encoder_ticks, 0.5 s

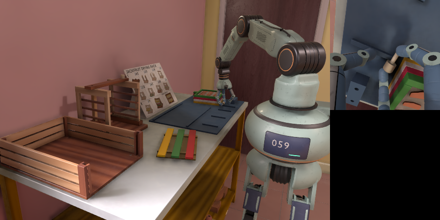R joints 140 69 66 -4 52 -41, -507 -373 832, -1 12 -99, -13 -98 -12, 40, tips 0 -25 144, 28 13 146, -25 11 145. Torso joints 318. Base. Camera 1037 -12 1253, -85 -43 -30, -46 89 2
3645,2836,2799,2002,2640,1587,40,0,-25,144,28,13,146,-25,11,145,318,0,0,2048

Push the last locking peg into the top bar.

3648,2814,2812,2002,2650,1584,47,0,-30,147,26,17,147,-28,18,148,318,0,0,2048
